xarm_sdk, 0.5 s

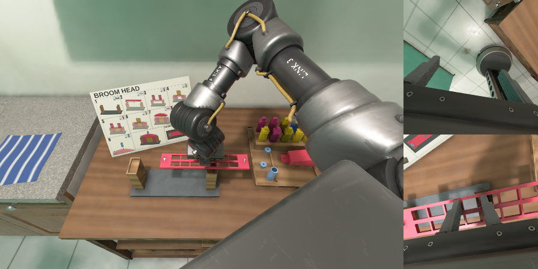R 440 -236 186, 33 -19 -93, -51 -86 0, 37. L 420 474 427, 0 0 -100, 0 -100 0, 110. Base. Head -30 50. Camera 118 -37 758, 56 -32 -77, -50 -87 0
right.set_servo_cartesian([440.3, -235.6, 186.0, -179.7, -22.1, -30.5])
right.set_gripper_position(283)
left.set_servo_cartesian([420.1, 474.3, 427.2, 180.0, 0.0, 0.0])
left.set_gripper_position(850)
base.move(0.0, 0.0, 0.0)
head.move(-30.0, 50.0)

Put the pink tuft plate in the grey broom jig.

right.set_servo_cartesian([466.1, -130.2, 185.6, -179.8, -22.0, -30.0])
right.set_gripper_position(208)
left.set_servo_cartesian([419.6, 473.4, 427.6, 180.0, 0.0, 0.0])
